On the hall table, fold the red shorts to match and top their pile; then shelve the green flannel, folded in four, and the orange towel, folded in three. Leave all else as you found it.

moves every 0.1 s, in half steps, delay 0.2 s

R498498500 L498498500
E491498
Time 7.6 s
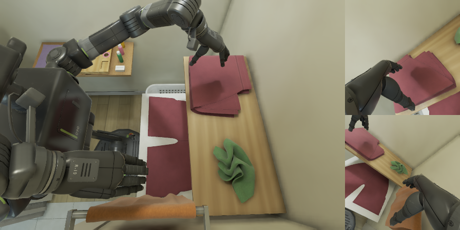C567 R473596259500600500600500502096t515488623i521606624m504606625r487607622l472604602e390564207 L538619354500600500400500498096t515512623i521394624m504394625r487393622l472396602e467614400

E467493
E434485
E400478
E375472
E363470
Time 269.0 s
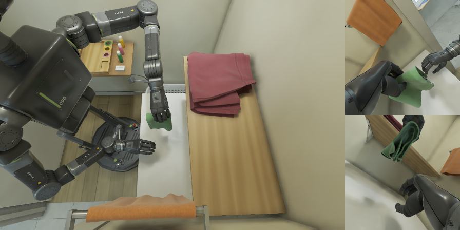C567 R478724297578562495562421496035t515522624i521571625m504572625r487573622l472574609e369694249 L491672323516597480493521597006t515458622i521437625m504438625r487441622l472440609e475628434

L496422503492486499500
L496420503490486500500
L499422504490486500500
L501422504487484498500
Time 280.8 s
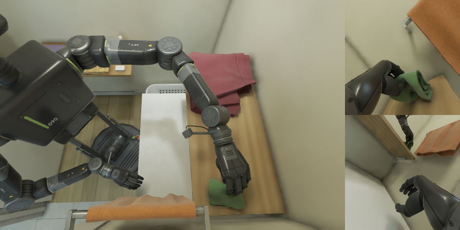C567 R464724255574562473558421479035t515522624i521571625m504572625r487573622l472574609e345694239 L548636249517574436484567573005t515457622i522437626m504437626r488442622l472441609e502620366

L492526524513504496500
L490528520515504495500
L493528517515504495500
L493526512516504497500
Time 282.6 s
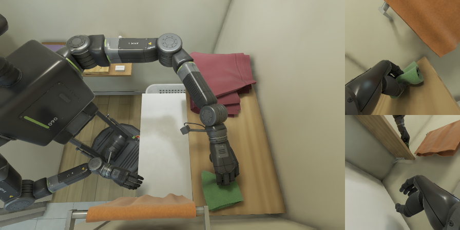C567 R464724256574562473558421479035t515522624i521571625m504572625r487573622l472574609e345694239 L546649255518585451492551586005t515457622i521437625m504438625r488442622l472441609e502619368

L497492504t500516502i500495500m500494500r500492499l500489500
L498490505t500511502i500501500m500500499r500496500l500496500e500488504
L498490505t500515501i500495500m500495500r500492500l500493500
L499488507t500506500i500499500m500499500r500497500l500498500
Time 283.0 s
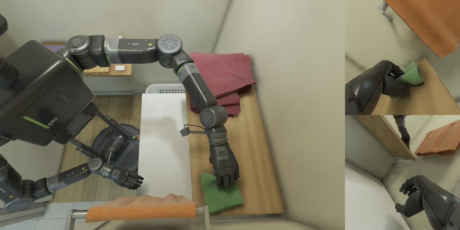C567 R464724255574562473558421479035t515522624i521571625m504572625r487573622l472574609e345694239 L546649254518586451492550586011t515463623i521437625m504436625r488439621l472436609e502619367

L497492508t500508500i500493500m500493500r500492500l501493500
L497490508t499500500i500498500m500498500r500498500l501498500
L495490509t500505500i500493500m500494500r500494500l500494500
L496488511t500501500i500498500m500498500r500498500l500498500
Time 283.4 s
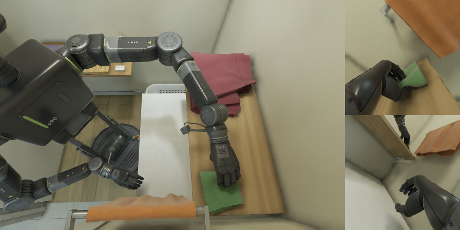C567 R464724255574562473558421479035t515522624i521571625m504572625r487573622l472574609e346693239 L546647256518585451492551586031t515477624i521431626m504431625r488430622l472428610e502617369

L496484511t500507500i500493500m500493500r500493500l500492500
L496482511t500511500i500489500m500489500r500489500l501492500
L496478511t500511500i500489500m500489500r500489500l500489500
L496476511500498500500t500508500
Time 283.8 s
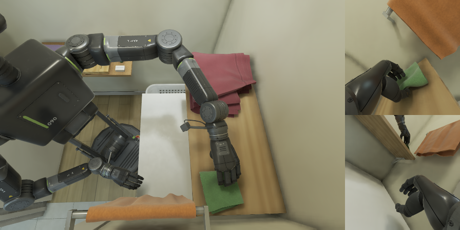C567 R464724256574562473558421479035t515522624i521571625m504572625r487573622l472574609e346693239 L546646257518586451492551586037t515479624i521427626m504427625r488426622l472424610e502616370

L494466512500496500500m500497500
L494458514499494498500t500496500i500503500m500503500r500503500l500502500
L489450519497494499500t500493500i500502500m500501500r500504500l500505500
L484446523494494501500t501484499i500506500m500503500r500504500
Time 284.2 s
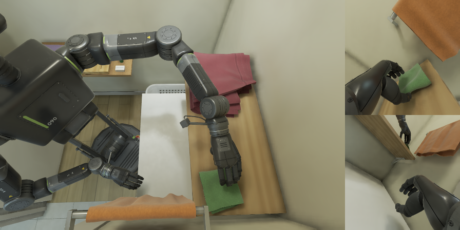C567 R464724255574562473558421479035t515522624i521571625m504572625r487573622l472574609e346693239 L546640260519585452491551586059t515490624i521416626m504416625r488416622l472413610e501612374

L474442524492492502500t500499500i500501500m500501500l500501499e487456537
L466444525490492503500t501492499i500506499m500505499l500500499e482448542
L452448525488492503500t500506500i500500499m500502500e479446544
L447452523488492503500t500500501i500502500m500502500r500503500l500503500
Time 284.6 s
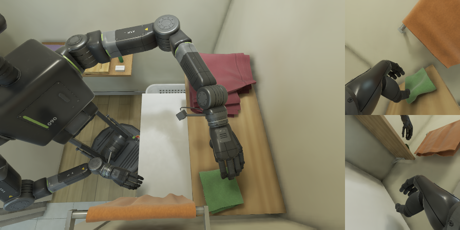C567 R464724256574562473558421479035t515522624i521571625m504572625r487573622l472574609e346694239 L542630264521583449486554583046t515481624i521421626m504419625r488420622l472418609e499603381

L448466521490492503500t500502500m500499500r500505500l500505500
L455478517492492502500t500492499i500504500m500502500e475452530
L454490516492494502500t500499500i500503500m500504500e484484530
L453496514490496503500t500493499i500504500m500502500e497526535
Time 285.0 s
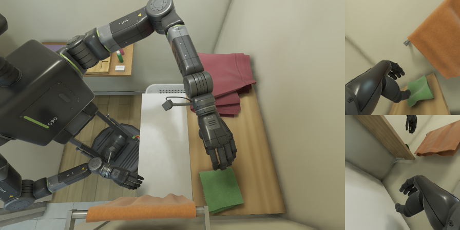C567 R464724256574562473558421479035t515522624i521571625m504572625r487573622l472574609e345694239 L533622269523579444481560577044t515481624i521423625m504421625r488423622l472422609e494592389

L453496514489494501500t500503500i500500501
L450496515487492500500t500503500m500501500
L443498516484492499500i500499500m500502500
L443498516484494499500
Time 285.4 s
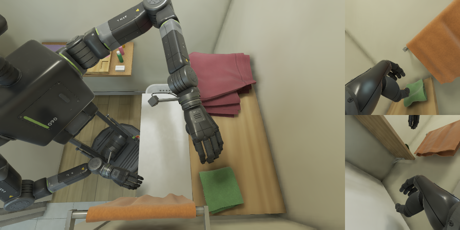C567 R464724256574562473558421479035t515522624i521571625m504572625r487573622l472574609e345694239 L524620272525576440477565572038t515477624i521426626m504424625r488425622l472423609e494602396

L446496513486494498500
L453498509490494498500
L465500506493496499500
L479500503
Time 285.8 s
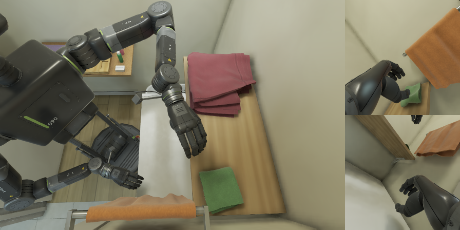C567 R464724256574562473558421479035t515522624i521571625m504572625r487573622l472574609e345694239 L514620275528569434474572565040t515481624i521426626m504426625r488425622l472423609e494611400

L491498500498500501500
hold
hold
hold
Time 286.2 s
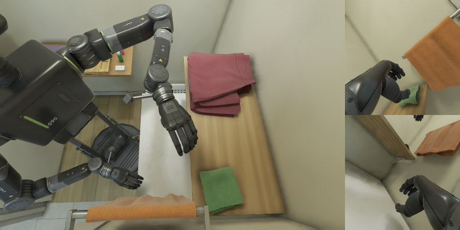C567 R464724256574562473558421479035t515522624i521571625m504572625r487573622l472574609e345694239 L510620276530567432473574561040t515481624i521426626m504426625r488425622l472423609e494614402

hold
L499500498
L500500496
hold
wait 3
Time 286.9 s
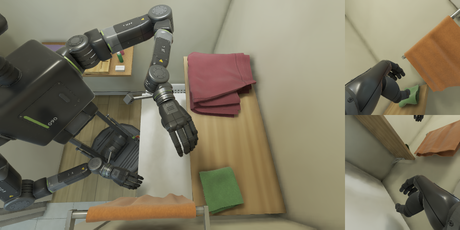C567 R464724256574562473558421479035t515522624i521571625m504572625r487573622l472574609e345694239 L510620275530567432473574561040t515481624i521426626m504426625r488425622l472423609e494614401

Le503520501
Le505536497
Le504544494
Le504544494
Le504548489
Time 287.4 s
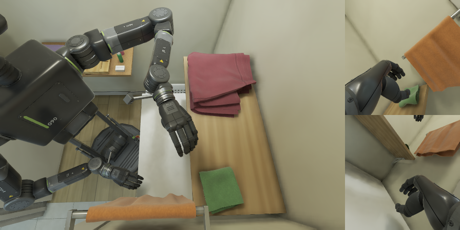C567 R464724256574562473558421479035t515522624i521571625m504572625r487573622l472574609e345694239 L510620275530567432473574561040t515481624i521426626m504426625r488425622l472423609e494619401

Le503552488
Le502552486
Le500554482
Le499554480
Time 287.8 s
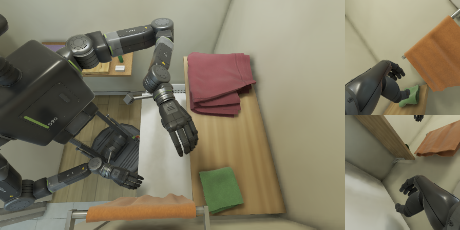C567 R464724256574562473558421479035t515522624i521571625m504572625r487573622l472574609e345694239 L510620275530567432473574562040t515481624i521426626m504426625r488425622l472423609e495629398

Le498558477
Le496560473
Le493564468
Le492564464
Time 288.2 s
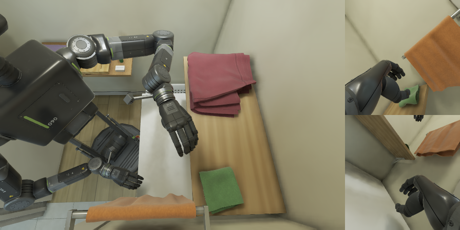C567 R464724256574562473558421479035t515522624i521571625m504572625r487573622l472574609e345694239 L510620275529567432473574562040t515481624i521426626m504426625r488425622l472423609e495638395

hold
Le497520490
hold
hold
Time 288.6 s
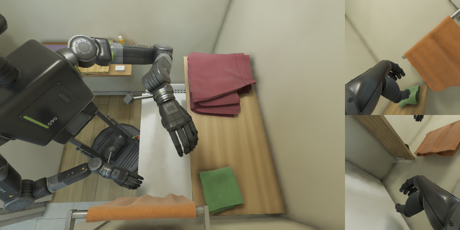C567 R464724256574562473558421479035t515522624i521571625m504572625r487573622l472574609e345694239 L510620275529567432473574561040t515481624i521426626m504426625r488425622l472423609e493649389

hold
R498494501498502496500t500502500i500498500m500497500r500497500l500498500 L495506503496500497500t500497500i500504500m500503500r500504500l500504500
R496490502497502493500t501506499i500497499m500499499l500497500 L490514507491498495500t500496500i500505500m500504500r500505500l500505500
R493486503494504487500t500502500i500498500m500498500l500499500 L484524512486498494500t500496500m500504500
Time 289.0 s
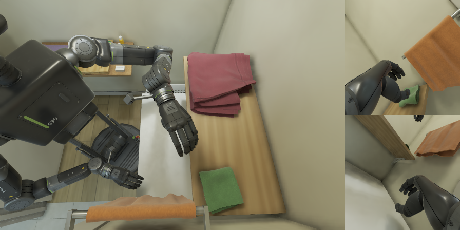C567 R464724256574562473558421479035t515522624i521571625m504572625r487573622l472574609e345694239 L510620275530567432473574561040t515481624i521426626m504426625r488425622l472423609e493649389

R491482504492506484500t500505500i500497500m500499500l500499500 L477528516482498491500t500497500m500501500
R490476507490508480500t501509498i500495499m500497500 L473536518479498488500t501489498i500506499m500502500r500501500
R490472507489510477500t500499500i500501500m500499500 L471542518474498488500t499500500i500501500m500500501
R489470510488510475500i500502500 L470546517472498487500t500493499i500505499m500503500
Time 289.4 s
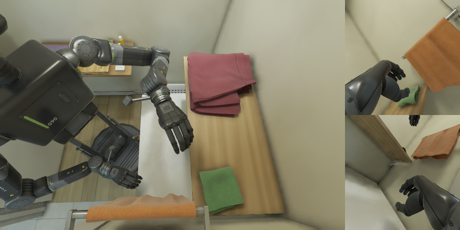C567 R463720256578553468550415481027t515527624i521568625m504569625r487570622l472572610e345695241 L507625278534558426477582553031t515476624i521431625m504430625r488430622l472428609e486660394

R489470510487510473500m500501500 L470548517472498487500t499504501i500497500m500501500
R491468509488510475500 L476544514473498486500t500503501
R491468509490510474500 L477544513472496487500m500499500
R493468508490508474500 L483544511472496487500
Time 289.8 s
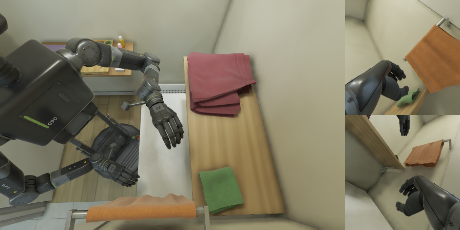C567 R461714258584536458533407486029t515525624i521569625m504569625r487570622l472572610e347696245 L501633282539539417484592536025t515472624i521433625m504432625r488430622l472428609e468679397

R493468508488508475500 L486544507473496486500
R495468507488510475500 L488542503473498486500
R495468507488510475500t500501500i500498500m500498500r500498500l500498500 L492542502472498487500t500498500i500502500m500502500r500502500l500502500
R495466509484510477500t500505499m500499500 L496542502472498487500t500496499i500501500m500501500
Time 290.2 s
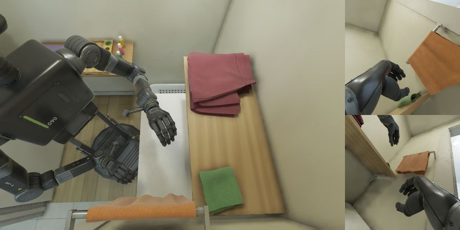C567 R460707259586519452517402492029t515525624i521569625m504569625r487570622l472572610e349697247 L498640284544521412492598519030t515475624i521431625m504431625r488430622l472428609e451691394

R495466509481508480500t500501500i500499500m500499500 L499540498473498486500t501490498i500504499m500502499
R495464509478508482500t500505499i500498500m500499500 L500538496473498486500t500499500i500499500m500501500
R496466506476508483500t501511498i499495499m500497500 L502538495473498486500t500495499i500502500m500502500
R497464508474508484500t500501500i500499500m500499500 L502536495473498486500t499505501i500500501m500500501
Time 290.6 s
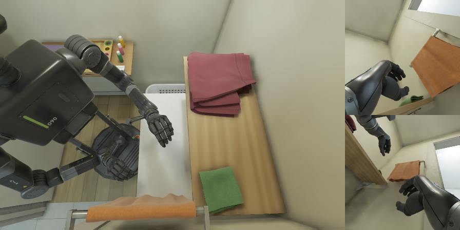C567 R458700261584500445501400502025t515528624i521567625m504568625r487568622l472570610e354699250 L497648285546499411501600500024t515471624i521432625m504432625r488432622l472430609e434699386

R497464508474508484500t500495501i500502500m500501500 L503536492475500485500
R497464508474508484500i500503501 L503534492474500484500e509504460
R499464507474508484500m500501500 L505534491473500486500e524500466
R497462508474508484500 L506534490473498486500e533498466
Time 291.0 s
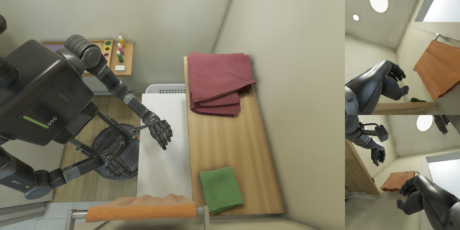C567 R457692263579480442490402519020t515531623i521565625m504567625r487568622l472570610e357699249 L497655284546478414511598481024t515472624i521433625m504433626r488432622l472430609e428701376

R497462508474508484500 L507534488475498485500e540496463
R497460508474508484500 L508532485475498485500e546494458
R499460507474508484500 L508530485473500486500e550490451
R497458508474508484500 L510530484473500486500e553486443
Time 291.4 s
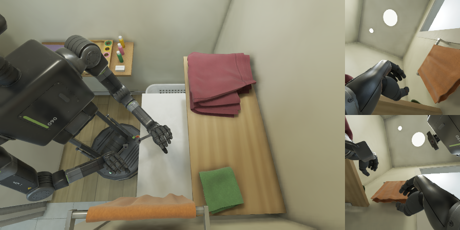C567 R456684265573461443481409537026t515526624i521567626m504568625r487568622l472570610e361698247 L498661282544458420521591464026t515473624i521433625m504433626r488432622l472430609e434701368

R497460508474508484500 L514530482475498485500e550482434
R499464507478508486500 L514524482478498486500e544478430
R501468506480506487500 L509520482481500489500
R500474504487504491500 L507514488485500492500
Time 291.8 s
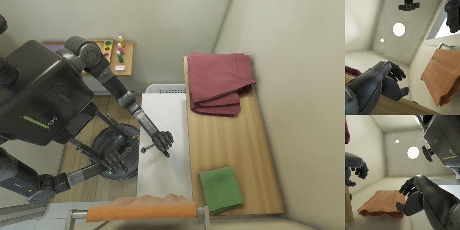C567 R455675267564444448474420554026t515526624i521567626m504568625r487568622l472570610e364697244 L500667280539440430530580448026t515473624i521433625m504433626r488432622l472430609e443698357

R498480505490502494500 L506510490488500494500
R497490504494502496500
R499496503
hold
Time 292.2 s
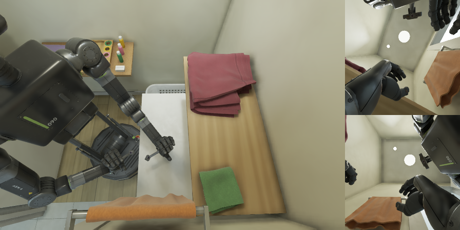C567 R455670268558434452471428563026t515526624i521567626m504568625r487568622l472570610e366695242 L501670277535430438535571439026t515473624i521433625m504433626r488432622l472430609e450694345

hold
hold
hold
hold
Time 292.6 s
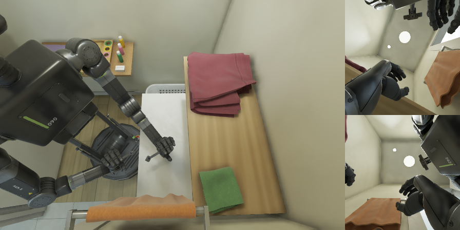C567 R455669268558433453470429564026t515526624i521567626m504568625r487568622l472570610e367695242 L502670277535429439535571439026t515473624i521433625m504433626r488432622l472430609e450694345

hold
L501500502
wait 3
L498498501 B503500495
B512502481
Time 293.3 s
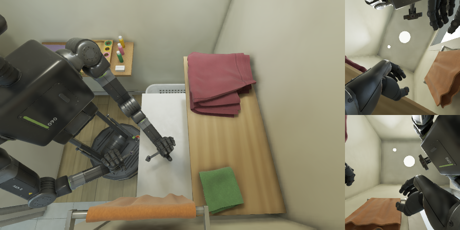C567 R455669268558433453470429564026t515526624i521567626m504568625r487568622l472570610e367695242 L502671277535429439535571439026t515473624i521433625m504433626r488432622l472430609e450693345

B523503463
B530503452
B530503453
B522502465
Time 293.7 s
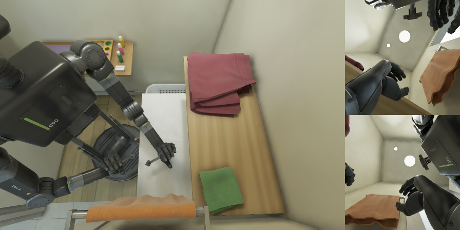C567 R457669259553433448476429567026t515526624i521567626m504568625r487568622l472570610e367695240 L504670264530429436530571436026t515473624i521433625m504433626r488432622l472430609e459693335

B510501484
hold
hold
hold
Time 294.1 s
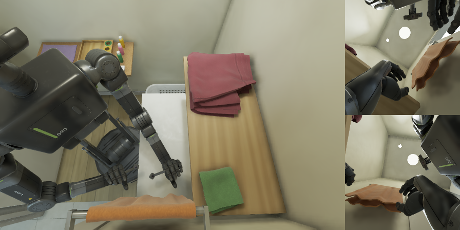C567 R459670251550433445481429568026t515526624i521567626m504568625r487568622l472570610e367695239 L506671253526429434525571434026t515474624i521433625m504433626r488432622l472430609e465694328

hold
hold
hold
hold
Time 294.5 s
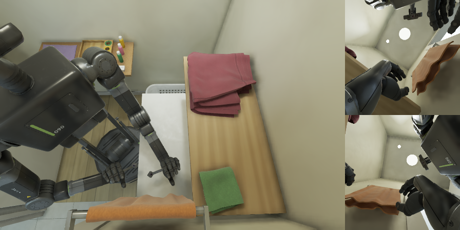C567 R458669252550433445480429568026t515526624i521567626m504568625r487568622l472570610e367695239 L506671254526429434525571434026t515474624i521433625m504433626r488432622l472430609e465694328

hold
R499496496 L499496496
R502494489 L502494489
R504492481 L504492481
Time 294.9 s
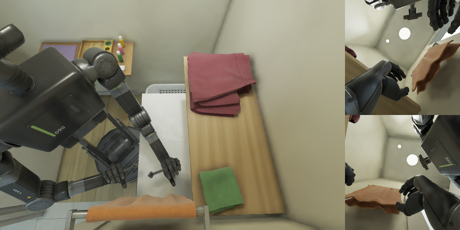C567 R458669252550433445480429568026t515526624i521567626m504568625r487568622l472570610e367695239 L506671254526429434525571434026t515474624i521433625m504433626r488432622l472430609e465694328

R506490477 L503490476
R505484472 L505482472
R505480472 L507478471
R505476475 L505476472500498500500e519484482
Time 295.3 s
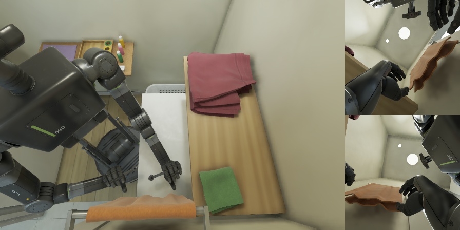C567 R459667247550433445480429568026t515526624i521567626m504568625r487568622l472570610e367694236 L507669249526429434525571434026t515474624i521433625m504433626r488432622l472430609e466691323

R504474478 L503474476
R504470481 L505470482
R503468483 L504466485
R502464489 L501462487
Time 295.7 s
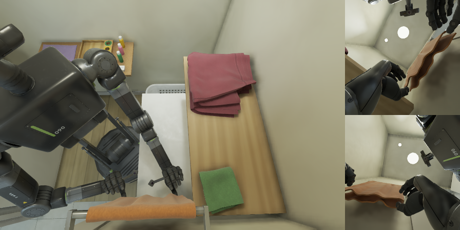C567 R460663242550433445481429568026t515526624i521567626m504568625r487568622l472570610e367693233 L508664244526429434526571434026t515474624i521433625m504433626r488432622l472430609e469689321

R500464493 L500462490
R499466496 L499468496
R501470497 L499472498
R500476500 L500480500
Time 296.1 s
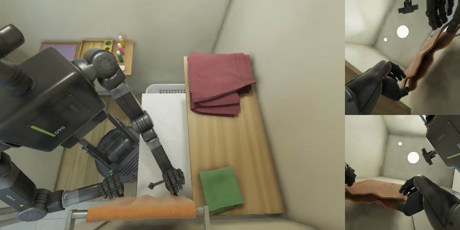C567 R461656240550433445480429568026t515526624i521567626m504568625r487568622l472570610e366691230 L508657241526429434526571434026t515474624i521433625m504433626r488432622l472430609e469689320

R500482500 L501484502
hold
hold
R499498503 L498498501
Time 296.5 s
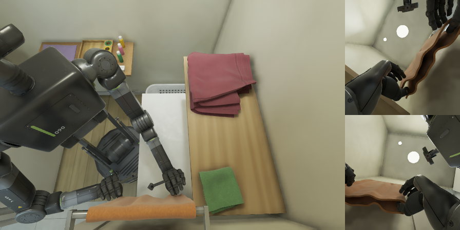C567 R461652239550433445481429568026t515526624i521567626m504568625r487568622l472570610e366690229 L508654241526429434526571434026t515474624i521433625m504433626r488432622l472430609e469689321

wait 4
R498498504 L498498504
hold
hold
R499498503
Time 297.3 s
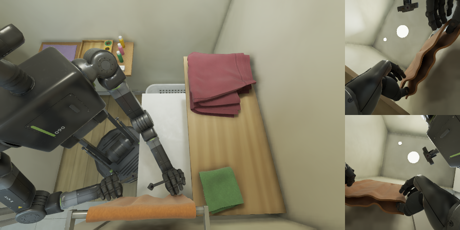C567 R461652240550433445480429568026t515526624i521567626m504568625r487568622l472570610e366690229 L508654241526429434526571434026t515474624i521433625m504433626r488432622l472430609e469689321

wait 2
R498496501t500504500i500496500m500496500r500496500l500496500 L498496501t500499500i500501500m500501500r500505500l500506500
R498494501t500506499i500496499m500499500r500494500l500494500 L500494500t501487497i500507498m500504498r500507500l500507500
R500494500t500501500i500498500m500499500r500498500l500498500 L500494500t503475492i499513496m500508497
Rt500503500i500496500m500496500r500496500l500496500 L500494500t504468487i499517494m500510496l500503500
Lt503478490r500502500l500502500
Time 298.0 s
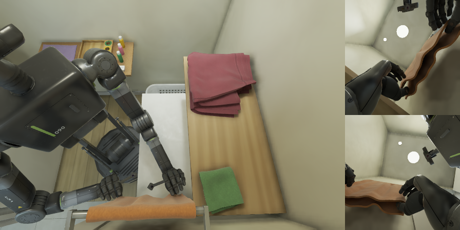C567 R461652240550433445480429568021t515529624i521564625m504565625r487564622l472567610e366690229 L508653241526429434526571434021t515471624i521435625m504434625r488436622l472434609e469689321

R498498501m500495500 Li500512496m500505499r500503500l500503500
Rt500505499i500496499m500499500r500496500l500496500 Lt502482491i500513496m500504500r500503500l500503500
Rt501517494i500490496m500496498r500495500l500495500 Lt502481491i500514495m500504499r500503500l501503500
Rt503528488i499484494m500493497 Lt502480491i499515495m500505499r500503500l501503500
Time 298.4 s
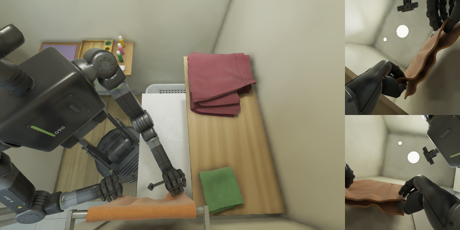C567 R461652239550433445480429568014t515532624i521560625m504561625r487561622l472563610e366690229 L508653241526429434526571434000t516456620i521441624m504442623r488441622l472439609e469689321

Rt503526488i499486494m500492497l500497500 Lt502480490m500505498r500503500
Rr500499500 Lt502479489i499516494m501506498l500502500
Rt503522489i500485494r500498500l500498500 Li499517494m501506498r500502500l500502500
Rt503522489i500484494m501495498
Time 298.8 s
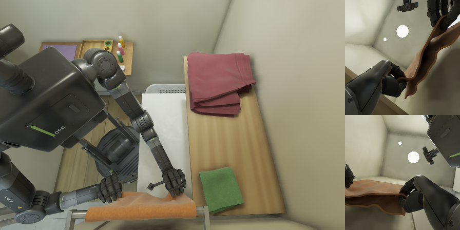C567 R461652239550433445480429568000t516542621i520556624m504556623r487556622l472558610e366690229 L508653241526429434526571434000t516456621i521441624m504444623r488444622l473442609e469689321

Rt503523489r500498500l501498500 Lt503478489m500506498r500502500l500502500
Ri499483494r500498500l501498500 Li500518493m500506498
Rm500494498r500498500l500498500 Lt503477488
Rt503524488i498482493m500493498r500498500l500498500 Lt503476488m500506498r500501500l500501500
Rr500498500 Li498518493r500501500l500501500
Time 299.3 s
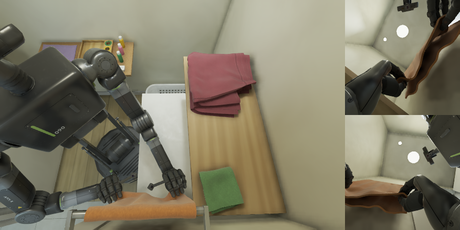C567 R461652239550433445480429568000t516543621i522556625m505556623r487554622l473556610e366690229 L508653241526429434526571434000t516457621i520442625m504445623r488446622l473444609e469689321

Rt503524488i497482492m500493497l500498500 Lm500507497r500502500
Ri497481492m500492497r500498500 Lt503476488i498519493l500502500
Li499519492
Rt503524488 Lt503475487m501507497
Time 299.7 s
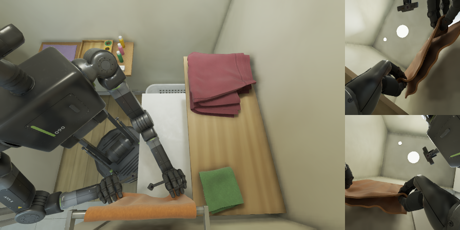C567 R461652239550433445480429568000t517545621i525555625m504555624r487551622l472553610e366690229 L508653241526429434526571434000t516456622i521443625m504445624r488448622l472446609e469689321

Ri501480492l500499500 Lm501508497r500501500l500501500
hold
Rt505525487i499479491m502492497r500499500l500499500
Ri493483492m501491496l500499500 Lr500501500
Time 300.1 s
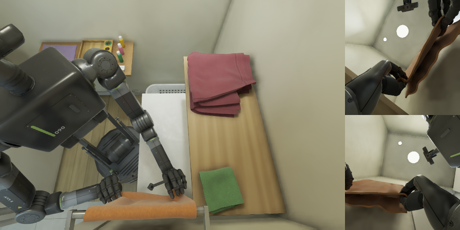C567 R461652239550433445480429568000t515545622i524555626m503555624r487550622l472552610e366690229 L508653241526429434526571434000t516455621i525445625m504445624r488449622l472447609e469689321

hold
Ri494483492r500499500l500499500
Ri491486494
Ri493484493
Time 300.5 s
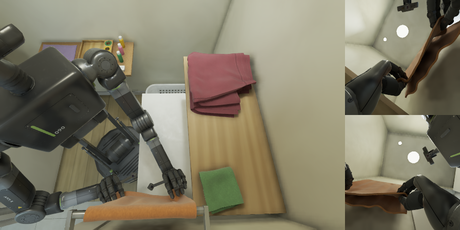C567 R461652239550433445480429568000t516546621i528551625m504555625r487549622l472551610e366690229 L508653241526429434526571434000t516455621i525445625m504446624r488450622l472448609e469689321

Ri499481492
Rt506524487m502490496r500499500l500499500
hold
Ri499481491
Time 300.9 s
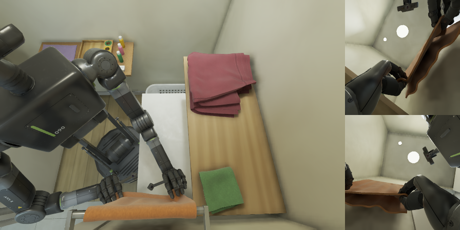C567 R461652239550433445480429568000t513546621i521553626m503555625r487548622l472550610e366690229 L508653241526429434526571434000t516455621i525445625m504446624r488450622l472448609e469689321

hold
Rt507525487
hold
hold
